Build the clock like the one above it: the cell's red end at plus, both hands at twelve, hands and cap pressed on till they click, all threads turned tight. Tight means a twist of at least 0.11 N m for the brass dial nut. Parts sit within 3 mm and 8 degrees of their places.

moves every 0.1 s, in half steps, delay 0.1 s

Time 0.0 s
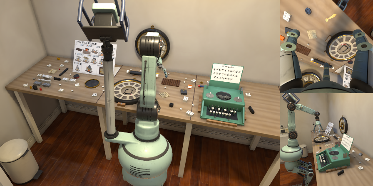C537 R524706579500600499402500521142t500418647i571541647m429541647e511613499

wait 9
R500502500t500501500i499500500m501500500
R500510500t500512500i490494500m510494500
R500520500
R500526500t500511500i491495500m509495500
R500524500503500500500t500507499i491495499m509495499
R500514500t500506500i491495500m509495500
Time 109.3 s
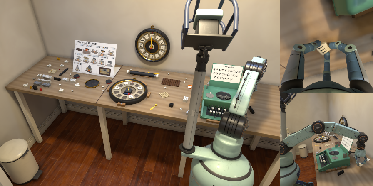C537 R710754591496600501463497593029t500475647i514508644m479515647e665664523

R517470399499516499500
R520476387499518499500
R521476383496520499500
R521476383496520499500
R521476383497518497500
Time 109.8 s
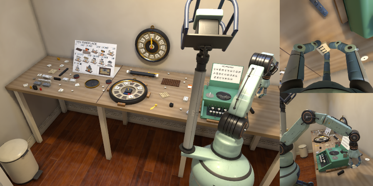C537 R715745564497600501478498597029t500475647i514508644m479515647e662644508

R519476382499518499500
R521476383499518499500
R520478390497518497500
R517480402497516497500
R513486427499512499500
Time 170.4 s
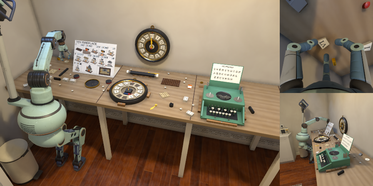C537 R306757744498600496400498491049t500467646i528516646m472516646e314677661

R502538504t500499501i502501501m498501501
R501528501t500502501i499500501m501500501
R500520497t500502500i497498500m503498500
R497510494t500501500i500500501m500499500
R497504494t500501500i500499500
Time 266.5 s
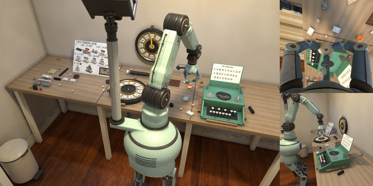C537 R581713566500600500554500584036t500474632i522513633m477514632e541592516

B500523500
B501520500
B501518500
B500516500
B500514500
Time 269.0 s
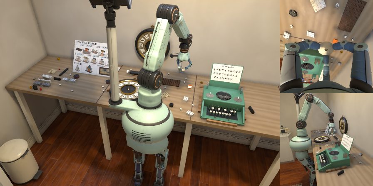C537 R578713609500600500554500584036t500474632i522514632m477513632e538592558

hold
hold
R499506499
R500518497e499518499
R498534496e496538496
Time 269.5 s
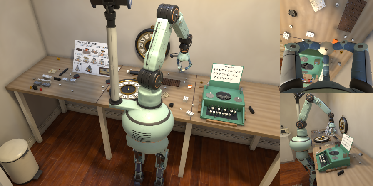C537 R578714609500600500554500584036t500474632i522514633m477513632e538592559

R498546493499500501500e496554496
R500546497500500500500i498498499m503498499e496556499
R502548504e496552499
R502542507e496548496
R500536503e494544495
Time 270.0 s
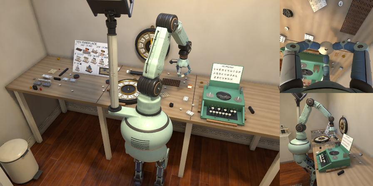C537 R578728608500600499554501584036t500474632i522514633m477513632e537608558

R500538500e496544496
R499538501e497544497
R500540503e497542497
R500540503m504499498e499542499
R501538501501500499500i498498498e499540499
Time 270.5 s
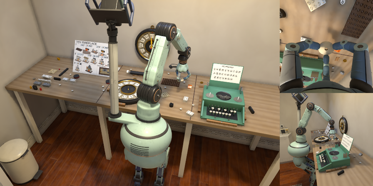C537 R578739609500600499554501584036t500474632i522514633m477513632e536619558

R501536501e497538497
R500526500i497498498e496534496
R500512500e496520496
hold
hold
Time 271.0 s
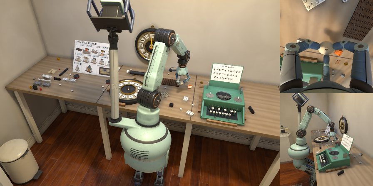C537 R578744609501600500554500584036t500474632i523513632m478513632e535626557

hold
hold
R483502501
R460502502
R429502503
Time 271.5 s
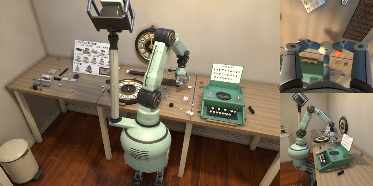C537 R575745609500600499554500584036t500474632i523513632m478513632e535626557

R404502501501500501500
R387502502
R378502502
R376502505m503499499
R374502504500500503500t500503499i496498498m504498499
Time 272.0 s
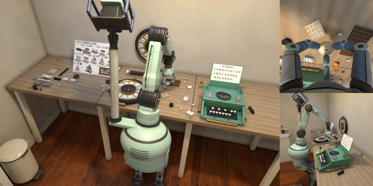C537 R544745609501600500554499584036t500474632i523513632m478513632e523621551

R377502504
R377502504
R376504502m504498498
R377504504
R374502504
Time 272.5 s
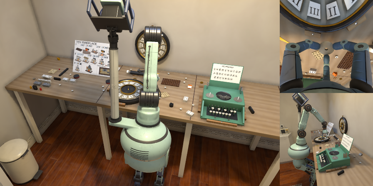C537 R511746610501600500554499584036t500474633i523513632m478513633e515620550

R376502502
R376502502499500504500
R380502503
R395504504
R415504503
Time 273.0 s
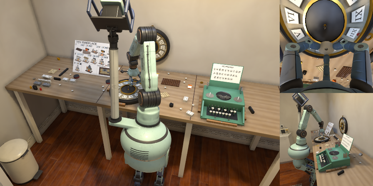C537 R479746610501600500554500584036t500474633i523513632m478513633e506622555

R446504502
R475504501
R492504500
R499502501501500501500
R501502501
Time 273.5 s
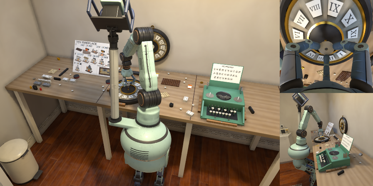C537 R472747610500600500554500584036t500474633i523513632m478513633e503623557

hold
hold
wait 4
R501502499
R503506497
R504510496
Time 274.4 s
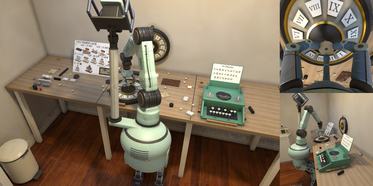C537 R472748610500600500554500584036t500474633i523513632m478513633e503623557

R504516496
R504522496
R501524499
R500524500
R500526500
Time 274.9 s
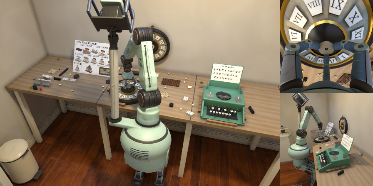C537 R473753610500600500554500584036t500474633i523513632m478513633e503624560

R500526500
R500524500
R500520500
R500516500
R500510500
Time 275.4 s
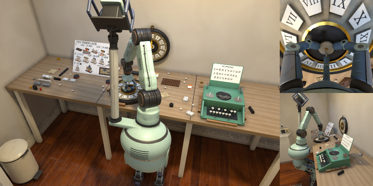C537 R473759610500600500554500584036t500474633i523513632m478513633e501627564

R500504500t500502499i497498499m504499498
Rt500501500i499499500m501500500
R500502500t500499500i501501500m499500500
Rt500496500i503502500m497501500
Rm496502500
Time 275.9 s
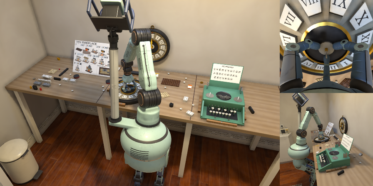C537 R473760610500600500554500584038t500473633i523514632m477514633e500628565

hold
Rt500498500i502501500
Rt500499500
Rm499500500
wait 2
R500488500
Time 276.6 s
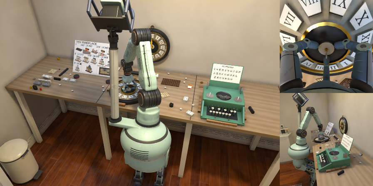C537 R473760610500600500554500584045t500469633i527516633m474515633e500628565

R500472500
R501452499
R508440500t500499501
R530444506t500501500i497498499m503498499
R557456512500502500500t500502500i499499500m501499500
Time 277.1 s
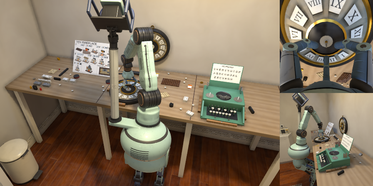C537 R476748610499600500554500584045t500469633i526515633m474515633e505622557

R589478519t500501499i497498499m503498499
R616494522t500504498i495497498m505497498
R627504525499502499500t500501500i500500501m500500501
R631506526i501501501m499501501
R631508526t500499501
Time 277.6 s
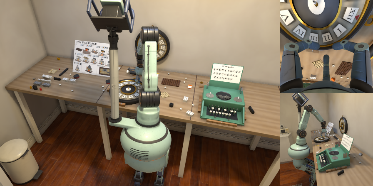C537 R505746616498600500555501583039t500472632i524514632m476514632e514621555

R630508525
R630508525500502497500
R630508525
R633508524
R631508526500502497500
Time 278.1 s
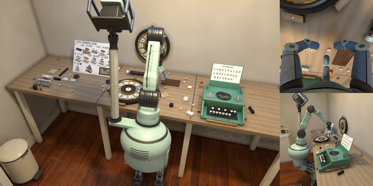C537 R536747622498600500556501583041t500471633i525515633m475514633e522625560

R634508526
R630510525
R628510523503502497500
R630508525
R631508526500502497500
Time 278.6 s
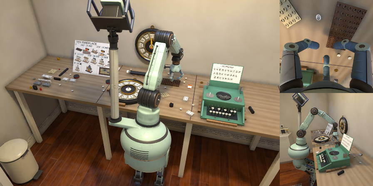C537 R572749629499600500557500582041t500471633i525515633m475514633e536633568

R630508525
R630508525
R628508523501502499500
R627510519
R625510515
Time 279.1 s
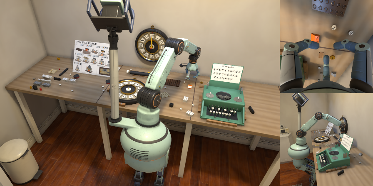C537 R610751636499600500559501581041t500471633i525515633m475514633e558653576

R612512517500502497500
R591516519
R557524518
R527528514
R509524508
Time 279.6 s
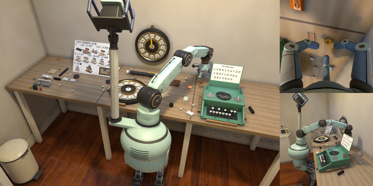C537 R630756640499600500559501581041t500471633i525515633m475514633e570673580

R502516504
R501508501
hold
R500500500
hold
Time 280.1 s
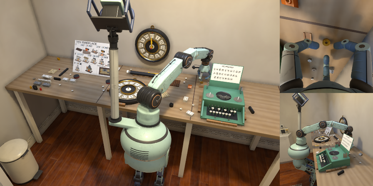C537 R631759641500600500559500581041t500471633i525515633m475514633e571677581

hold
hold
R500508500t500502499i498499499m502499499
R500518500t500505499i495497498m505497498
R500530500t500502499i499499499m501499499
R499538501t500503500i497498499m503498499
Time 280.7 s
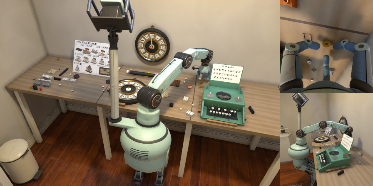C537 R631761641500600500559500581035t500474632i522513632m478513632e571678581

R499536501t500498501i501500501m499500501
R500528500t500501500i498499500m502499500
R500520500t500502499i496498499m504498499
R500512500t500501500i499499500m501500500
Ri501500501m499501501
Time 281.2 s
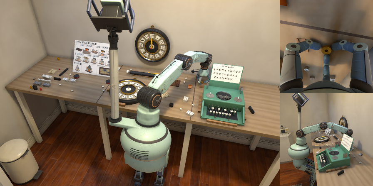C537 R631769641500600500559500581031t500476632i520512631m480512631e572682582

hold
Rt500504501i497498501m503498501
hold
Rt500505500
Rt500504500i496498500m504497500
Ri496498500m504497500
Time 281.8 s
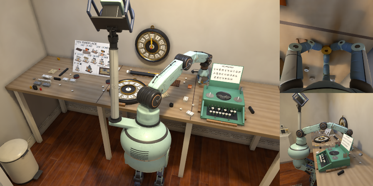C537 R631769641500600500559500581025t500479633i518510633m482510633e572682582

Rt500499499i499500499m501499499
Rt500501498i496498497m503498497
Rt500502498m504498497
Rt500503499i495497498m505498498
hold
hold
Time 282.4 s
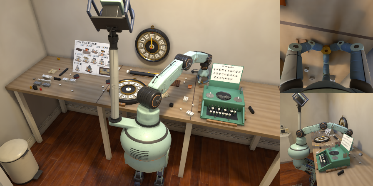C537 R631769641500600500559500581022t500480632i516509632m484509632e572682582

Rm504498498
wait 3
R500496500
R500484500
R500470500
R496454496500498500500
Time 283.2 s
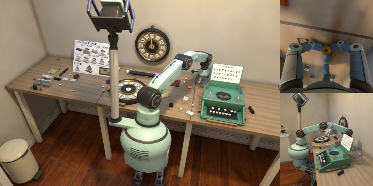C537 R631768641500600500559500581022t500480632i516509633m484509632e572681581

R487444491500492500500
R461450486500472500500
R433464481500452500500
R404478483499430499500
R385488486499412499500
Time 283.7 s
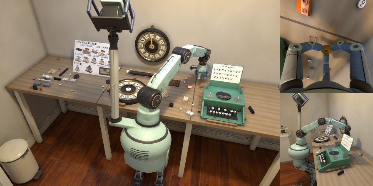C537 R620755637500600501536499593022t500480632i516509633m484509632e562659578

R375492485497406500500
R375494480497406500500
R373494475499404501500
R374494474499406501500
R373492475497406500500
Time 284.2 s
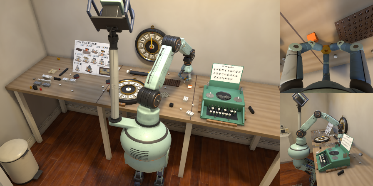C537 R587753632501600501451500587022t500480632i516509633m484509632e543639572

R373492475497406500500
R373494475497404500500i496497497
R375494477499404501500
R375492477499406501500
R373492475499406501500
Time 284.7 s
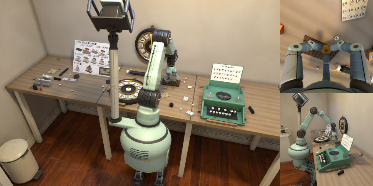C537 R556751626501600500403501525022t500480632i516508632m484509632e530630566

R375494477499408501500
R373494475497406500500
R375492477499406501500
R373492475499406501500
R373494475499406501500
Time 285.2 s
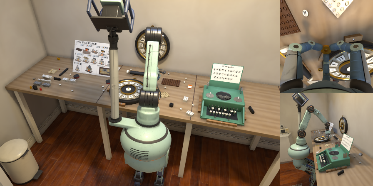C537 R521749619501600500420501440022t500480632i516508632m484509632e518624559

R375494477499406501500
R372494477499406501500
R373494475499406501500
R387498480499418501500
R406500484500430503500
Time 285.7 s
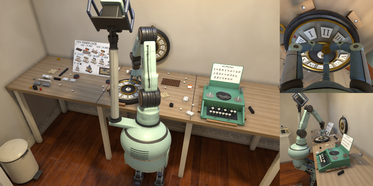C537 R484748611501600500505500400022t500480632i516508632m484509632e507622556

R439502490500456503500
R469504496499478501500
R489504500499492501500
hold
hold
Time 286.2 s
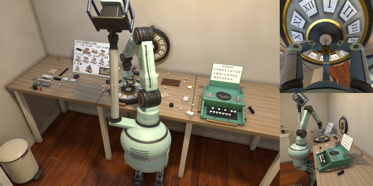C537 R473748609501600500534500406022t500480632i516508632m484509632e503623557

hold
R500500500
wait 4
R501504501
R501508501
R501512501
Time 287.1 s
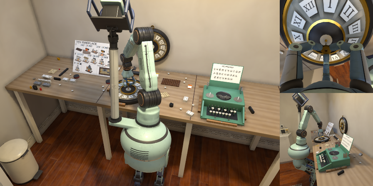C537 R473749609500600500533500406022t500480632i516508632m484509632e503623558

R500518500
R500522500
R500524500
R500522500
R499522501i497497498m503497498
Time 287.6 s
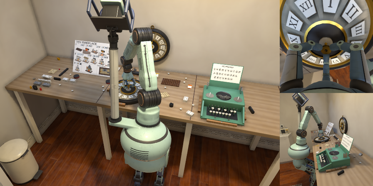C537 R473755609500600500533500406022t500480632i516508632m484509632e502625561

R500516500
R500510500
R500508500
hold
R500502500
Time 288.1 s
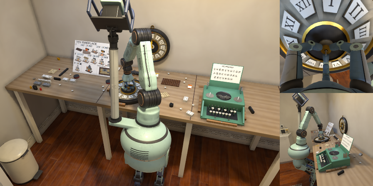C537 R473758609500600500533500406022t500480632i516508632m483508632e501627563

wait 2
R500502500
hold
R500504500
hold
R500502500
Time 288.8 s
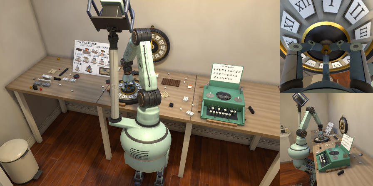C537 R473759609500600500533500406022t500480632i516508632m483508632e501627564

hold
hold
R500500500500522500500t500505497i494496496m506497496
R500500500500548500500t500506496i493495495m507496495
R500500500500576500500
R500500500500600500500t500506497m507497496
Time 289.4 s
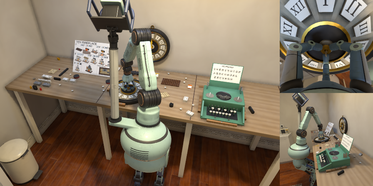C537 R473759609500600500517500401021t500480632i517508632m484508632e501627564

R500500500500608500500m506497497
R500500500501612501500
R501500499501610501500
R501500499499610501500
R500500500499612501500
